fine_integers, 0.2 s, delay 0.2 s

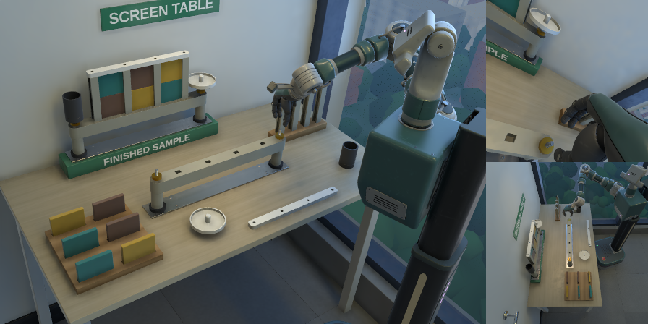R 524 -186 186, 1 -1 -100, 85 -53 1, 40, tips 13 19 124, 23 73 125, 6 74 125, -10 41 59, -22 41 54. Base. Camera -256 1100 1073, 47 -66 -58, -78 -62 7
52396,-18625,18600,27393,15189,16,3956,1255,1853,12392,2317,7266,12539,616,7352,12486,-987,4128,5881,-2204,4063,5374,0,0,0

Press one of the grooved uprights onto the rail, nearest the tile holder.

56498,-25450,23493,26213,16978,165,3888,1481,1979,12395,2317,7387,12537,589,7374,12482,-983,4099,6424,-2174,4013,5789,-7,-10,-3
